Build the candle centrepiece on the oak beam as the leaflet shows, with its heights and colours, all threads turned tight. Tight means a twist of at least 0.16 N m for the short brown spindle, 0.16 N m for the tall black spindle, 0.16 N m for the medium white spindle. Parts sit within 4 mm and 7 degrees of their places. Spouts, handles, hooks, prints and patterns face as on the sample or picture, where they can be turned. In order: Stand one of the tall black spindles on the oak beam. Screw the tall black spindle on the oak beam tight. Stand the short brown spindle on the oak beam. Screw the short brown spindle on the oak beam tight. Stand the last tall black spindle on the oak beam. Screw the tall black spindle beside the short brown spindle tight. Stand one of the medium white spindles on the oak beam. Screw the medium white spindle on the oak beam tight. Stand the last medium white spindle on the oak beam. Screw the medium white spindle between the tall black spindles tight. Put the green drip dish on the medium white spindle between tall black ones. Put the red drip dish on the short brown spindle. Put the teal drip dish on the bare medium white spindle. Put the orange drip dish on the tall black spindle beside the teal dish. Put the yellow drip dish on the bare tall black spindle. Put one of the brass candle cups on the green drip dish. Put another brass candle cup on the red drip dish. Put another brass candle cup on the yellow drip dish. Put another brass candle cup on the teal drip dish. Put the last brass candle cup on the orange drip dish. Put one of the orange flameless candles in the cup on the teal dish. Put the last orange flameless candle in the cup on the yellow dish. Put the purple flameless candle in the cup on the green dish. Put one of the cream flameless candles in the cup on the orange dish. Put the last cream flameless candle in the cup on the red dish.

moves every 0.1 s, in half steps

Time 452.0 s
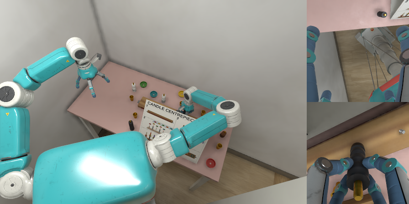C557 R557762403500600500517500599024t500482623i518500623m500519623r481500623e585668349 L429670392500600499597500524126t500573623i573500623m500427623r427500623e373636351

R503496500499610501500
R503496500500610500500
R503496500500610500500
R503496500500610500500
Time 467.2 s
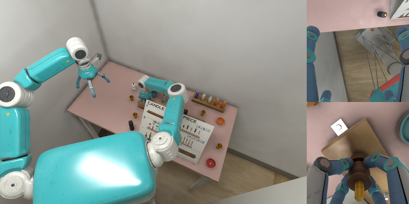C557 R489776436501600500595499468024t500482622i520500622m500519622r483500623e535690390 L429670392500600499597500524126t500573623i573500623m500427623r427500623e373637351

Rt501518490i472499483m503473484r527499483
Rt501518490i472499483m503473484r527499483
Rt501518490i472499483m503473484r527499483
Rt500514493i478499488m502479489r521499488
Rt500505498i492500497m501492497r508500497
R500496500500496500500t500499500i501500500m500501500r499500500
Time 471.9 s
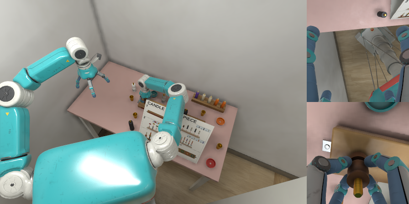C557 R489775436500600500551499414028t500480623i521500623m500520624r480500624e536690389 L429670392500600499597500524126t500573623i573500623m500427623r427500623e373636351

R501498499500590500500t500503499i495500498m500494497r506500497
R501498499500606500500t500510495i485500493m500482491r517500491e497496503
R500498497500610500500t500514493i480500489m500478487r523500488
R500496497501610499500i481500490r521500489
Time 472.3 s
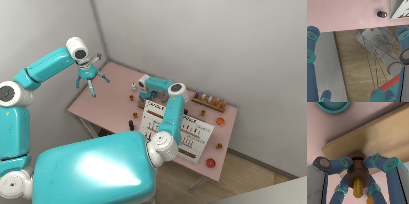C557 R489775436500600500490500400025t500481623i520500623m500519623r481500623e536690389 L429670392500600499597500524126t500573623i573500623m500427623r427500623e373636351

R501496499500608500500m500479489
R501496499500608500500m500480489
R500496497499608499500e494496503
R500496497499608499500
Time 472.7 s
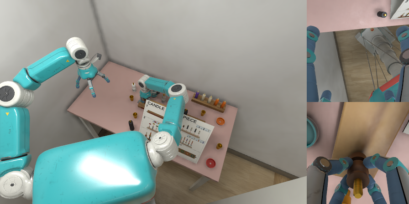C557 R489775436500600500416500446024t500481623i519500622m500518623r482500623e536690389 L429670392500600499597500524126t500573623i573500623m500427623r427500623e373636351

R500496497500610500500t500514493i481500490m500478488r521500489
R500496497500608500500t500513493i482500491m500480489r520500490
R500496497500608500500
R500496497500608500500t500514493i481500490m500478488r521500489e497496503
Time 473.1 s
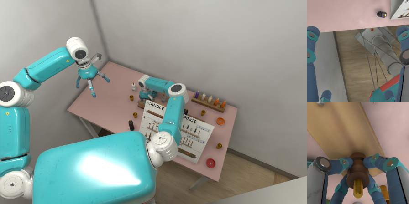C557 R489775436500600500403500524024t500481622i519500622m500519623r482500623e536691389 L429670392500600499597500524126t500573623i573500623m500427623r427500623e373636351

R500496497500608500500t500513494i482500491m499480490r520500490
R500496497500608500500
R500496497500608500500
R500496497500608500500e499498501
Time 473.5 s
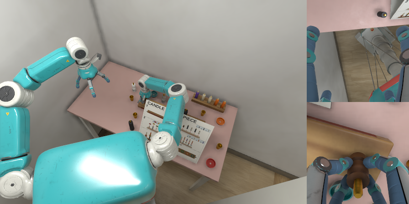C557 R489775436500600500450500586024t500481623i519500622m500519623r482500623e536690389 L429670392500600499597500524126t500573623i573500623m500427623r427500623e373636351

R499496499500610500500
R499496499500608500500
R499496499500608500500
R499496499500610500500t500515492i479500489m499477487r523500488e500496500
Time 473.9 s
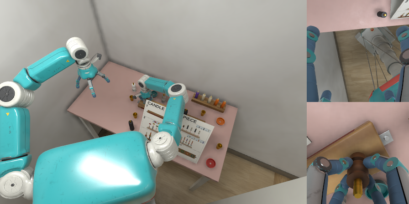C557 R489775436501600500529500596024t500481623i519500622m500519623r482500623e536690389 L429670392500600499597500524126t500573623i573500623m500427623r427500623e373636351

R499496499500608500500t500513493i482500491m499480489r520500490
R499496499500608500500t500514493i481500490m499478488r521500489
R499496499500610500500t500515492i478500488m499476486r524500487
R499496499500608500500t500517490i476500486m499473484r526500484e497496500
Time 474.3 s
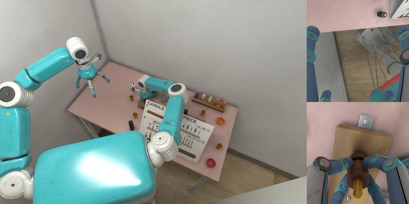C557 R489775436501600499589500545024t500481622i519500622m500519623r482500623e536690389 L429670392500600499597500524126t500573623i573500623m500427623r427500623e373636351

R499496499500608500500t500518490i475500485m499472483r528500483
R499496499500608500500t500516491i478500487m499475485r524500486
R499496499501600499500t500513493i481500490m499478488r521500489
R500496500501562499500t500515492i478500488m499476486r524500487
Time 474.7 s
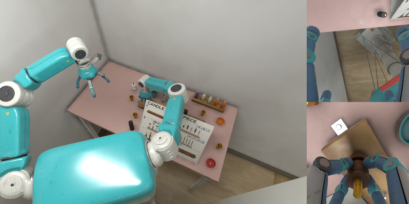C557 R489775436501600499595499469024t500481622i519500622m500519623r482500623e535690389 L429670392500600499597500524126t500573623i573500623m500427623r427500623e373636351

R500496500501524501500t500514493i481500490m499478488r522500489
Rt500515492i478500488m499476486r524500487
Rt500517490i476500486m499473483r526500484
Rt500514493i480500490m499478488r522500488
R500496500500498500500t500505498i493500497m500492497r508500497
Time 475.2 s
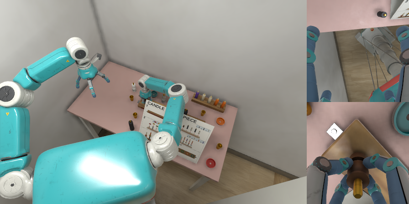C557 R489775436500600500591500459024t500482622i519500622m500519623r482500623e536690389 L429670392500600499597500524126t500573623i573500623m500427623r427500623e373636351

R500496500500496500500t500499500i501500500m500501500r499500500
R501496499500488500500t500498500i502500500m500502500r498500500
R501496499500472500500t500497500i503500500m500503500r497500500
R501498499500440500500t500496500i504500500m500503500r497500500e499494501
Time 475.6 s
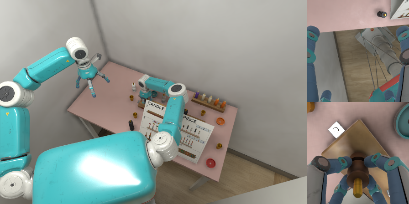C557 R489775436500600499595500469029t500479623i521500623m500521623r479500623e536690389 L429670392500600499597500524126t500573623i573500623m500427623r427500623e373636351

R501498499500408500500t500497500i503500500r497500500
R501496499501396501500m500503500r496500500
R500498497501394501500t500499500i501500500
R500498497500392500500m500502500e497498500
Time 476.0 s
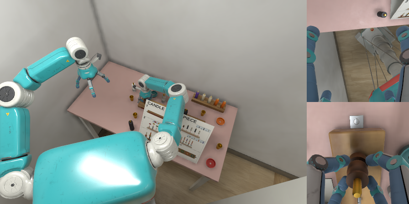C557 R489775436500600500595500531035t500476623i524500623m500524623r476500623e536690389 L429670392500600499597500524126t500573623i573500623m500427623r427500623e373636351

R500498497500392500500t500499501i501500501
R500496500501392501500
R501498499500392500500t500499500
R501496499500392500500e500496500
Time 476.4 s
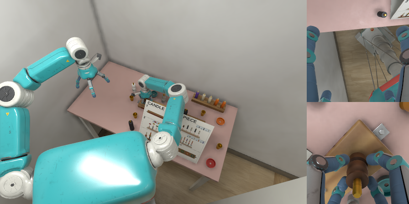C557 R489775436500600500534500594037t500475623i525500623m500525623r474500623e536691389 L429670392500600499597500524126t500573623i573500623m500427623r427500623e373636351

R500496497501392501500
R500496497501392501500
R501498499500392500500e497498500
R501498499500392500500
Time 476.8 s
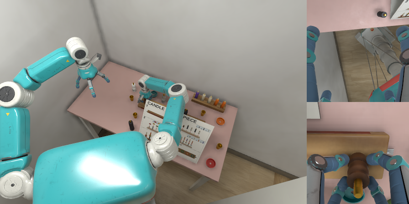C557 R489775436500600500455500589038t500474623i525500624m500526623r474500623e536690389 L429670392500600499597500524126t500573623i573500623m500427623r427500623e373636351

R499496499500392500500
R500498497500392500500
R501496499501392501500e501498501
R501496499501392501500
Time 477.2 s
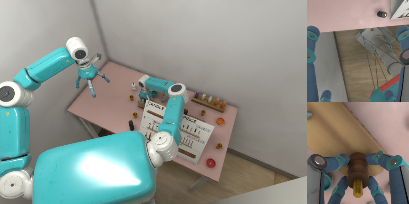C557 R489775436500600500404500529038t500474623i525500624m500526623r474500623e536690389 L429670392500600499597500524126t500573623i573500623m500427623r427500623e373636351

R499496499500392500500
R500498497500392500500e497500500
R501498499500394500500
R501496499501394501500
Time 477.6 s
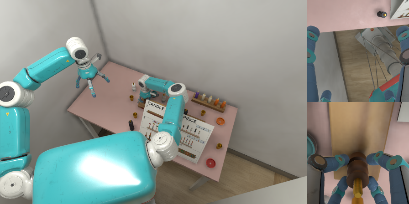C557 R489775436500600500413500451038t500474623i525500624m500526623r474500623e536690389 L429670392500600499597500524126t500573623i573500623m500427623r427500623e373636351

R500498497501392501500
R499496499500392500500e496496501
R500496497500392500500
R500496500501392501500
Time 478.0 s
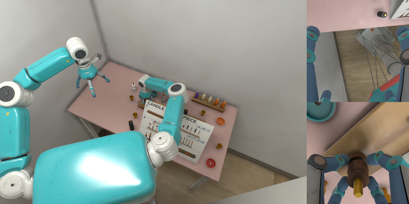C557 R489775436500600500475500403038t500474623i525500624m500526623r474500623e535690389 L429670392500600499597500524126t500573623i573500623m500427623r427500623e373636351

R501498499501392501500
R501498499500392500500e496496501
R500498497500400500500
R499496499501438501500
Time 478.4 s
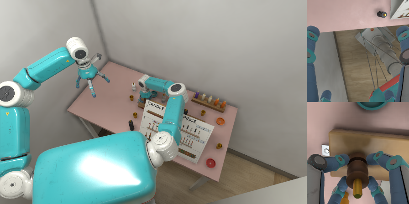C557 R489775436500600499543499410038t500474623i525500624m500526623r474500623e535690390 L429670392500600499597500524126t500573623i573500623m500427623r427500623e373636351

R500498497500478500500
R501496499500496500500
hold
Rt500504500i495500500m500495500r505500500
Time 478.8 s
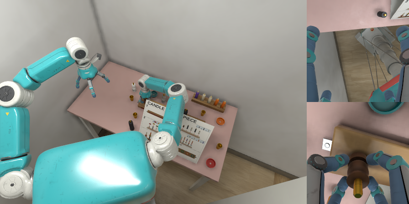C557 R489775436500600500559500420038t500475623i525500624m500525623r474500623e535690389 L429670392500600499597500524126t500573623i573500623m500427623r427500623e373636351

Ri494500500m500494500
R501498499500504500500t500504501i494500500r505500500
R501498499500514500500t500504501i494500500m500494500r506500500
R500496497500528500500t500505500i494500500m500494500r505500500
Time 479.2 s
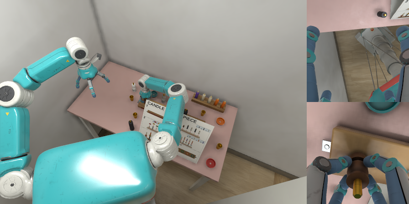C557 R489775436500600499553499415028t500479624i520500624m500520624r479500624e535690389 L429670392500600499597500524126t500573623i573500623m500427623r427500623e373636351

R500496497501560499500t500506499i499500499m500499499r501500499
R499498499500590500500t500506497i491500495m500491496r508500496
R499498499500604500500t500513493i480500489m500480489r519500490e500498500
R500498497500608500500t500519489i470500482m500471482r528500484
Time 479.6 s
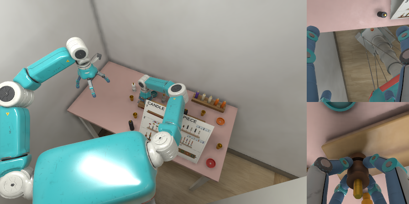C557 R489776436500600500490500400024t500481623i519500623m500519623r481500623e536690389 L429670392500600499597500524126t500573623i573500623m500427623r427500623e373636351

R500496497500608500500t500520488i470500481m500470481r529500482
R500496497500608500500r528500483e499498501
R499496499499610499500
R499496499499610499500t500519489
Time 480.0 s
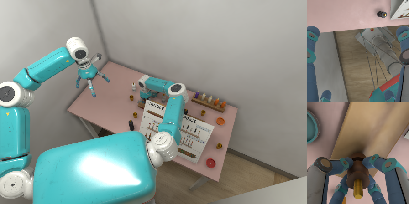C557 R489776436500600499421500439024t500482623i518500623m500519623r482500623e535690389 L429670392500600499597500524126t500573623i573500623m500427623r427500623e373636351

R500496497500610500500
R500496497500608500500e499496501
R499496499500608500500
R499496499501606499500
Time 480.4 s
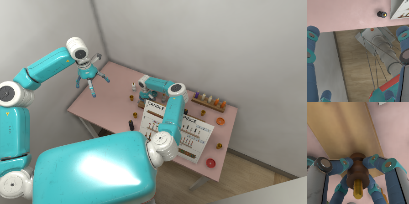C557 R489776436500600500401500515024t500482623i518500623m500519623r481500623e535690389 L429670392500600499597500524126t500573623i573500623m500427623r427500623e373636351

R500496500500608500500
R500496500500608500500
R500496500500608500500e499496501
R500496500500608500500
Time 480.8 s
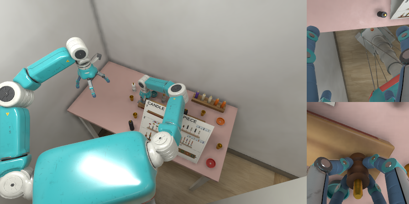C557 R489776436500600500434500575024t500482623i518500623m500519623r481500623e536690389 L429670392500600499597500524126t500573623i573500623m500427623r427500623e373636351

R500496500500608500500
R500496500500608500500
R501496499500608500500e497496503
R501496499500610500500
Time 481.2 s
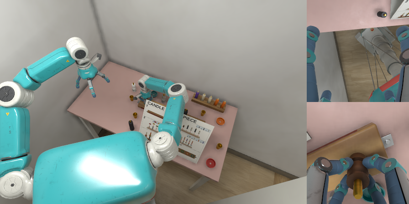C557 R489776436500600500519500598024t500482623i518500623m500519623r481500623e535690389 L429670392500600499597500524126t500573623i573500623m500427623r427500623e373636351

R501496499500608500500
R501496499500608500500
R501496499499610499500e496498501
R501496499499608499500
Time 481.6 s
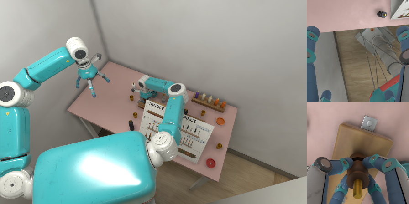C557 R489776436501600500584500554024t500482623i518500623m500519623r481500623e535690389 L429670392500600499597500524126t500573623i573500623m500427623r427500623e373636351

R501496499500608500500
R501496499500608500500
R501496499500608500500e497496503
R501496499500602500500
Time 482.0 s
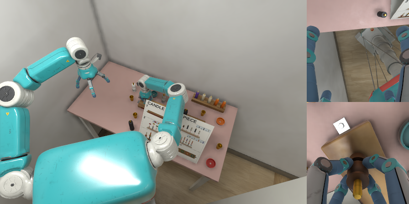C557 R489776436500600500597500477024t500482623i518500623m500519623r481500623e535690390 L429670392500600499597500524126t500573623i573500623m500427623r427500623e373636351

R500496497500564500500
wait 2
R500496497500500500500
Rt500515492i477501487m500477487r522501488
Rt500505498i492500497m500492497r508500497
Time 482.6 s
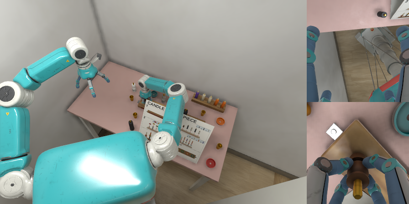C557 R489776436500600500591500459024t500482623i518500623m500519623r481500623e535690390 L429670392500600499597500524126t500573623i573500623m500427623r427500623e373636351

R500496497500496500500t500499500i501500500m500501500r499500500
R500496497500486500500t500498500i502500500m500502500r498500500
R500496497500472500500t500497500i503500500m500503500r497500500
R501498499500442500500t500496500i503500500m500504500r496500500
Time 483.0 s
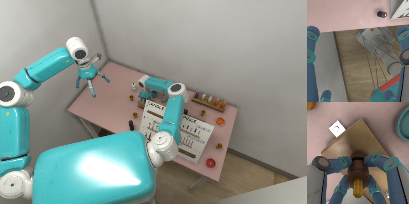C557 R489776436500600499597500474030t500478623i522500624m500522623r479500623e535690390 L429670392500600499597500524126t500573623i573500623m500427623r427500623e373636351

R501498499501410501500t500495500i505500500m500505500r495500500
R500496497501394501500t500497500e503498500
R500496497501392501500m500502500r498500500
R500496500500394500500
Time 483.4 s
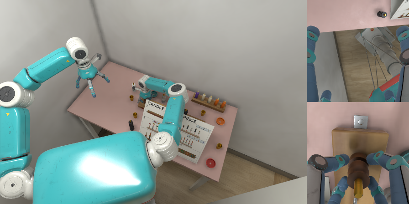C557 R489776436500600500587500550038t500475623i526500624m500526624r475500623e536690389 L429670392500600499597500524126t500573623i573500623m500427623r427500623e373636351

R501498499500392500500e496498501
R501498499500392500500
R501496499501392501500
R500498497500392500500
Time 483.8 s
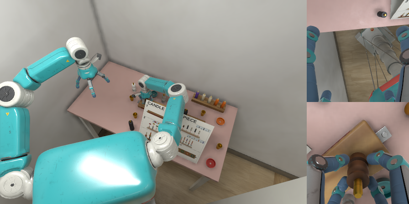C557 R489776436500600500524500597038t500475623i526500624m500526624r475500623e536690389 L429670392500600499597500524126t500573623i573500623m500427623r427500623e373636351

R500496497500394500500
R499496499500392500500e500496500
R500496500501392501500
R500496500501392501500
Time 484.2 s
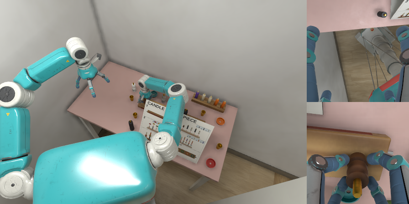C557 R489776436500600500456500590038t500475623i526500624m500526624r475500623e536690390 L429670392500600499597500524126t500573623i573500623m500427623r427500623e373637351

R501498499500392500500e497498500
R500498497500392500500
R500496497500392500500
R501498496500392500500
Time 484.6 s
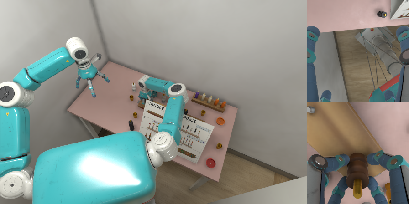C557 R489776436500600500402500520038t500475623i526500624m500526624r475500623e536690389 L429670392500600499597500524126t500573623i573500623m500427623r427500623e373636351

R501496499500392500500e500498500
R500496500500392500500
R499496499501394501500
R500498497501392501500e499498501
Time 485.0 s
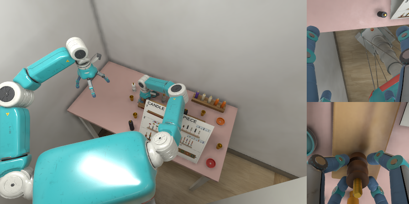C557 R489776436500600500417500444038t500475623i526500624m500526624r475500623e536691389 L429670392500600499597500524126t500573623i573500623m500427623r427500623e373636351

R501498499500392500500
R500496500500392500500
R500498497500392500500
R501496499501392501500e503498500
